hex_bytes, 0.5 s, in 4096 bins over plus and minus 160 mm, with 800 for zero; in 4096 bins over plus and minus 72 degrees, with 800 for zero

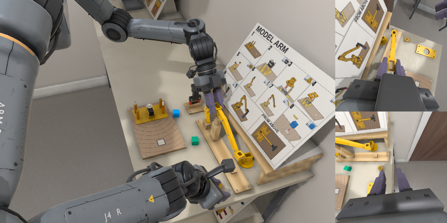R 143 637 332, 56 77 31, 48 0 -88, 32. L 171 616 622, 28 80 -53, -88 -1 -48, 22. Base. Camera 793, 0 71 70, 100 -1 0

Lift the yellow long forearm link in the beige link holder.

800800800800800800A8D7B3A8D6C995E7B565FFF5800800800
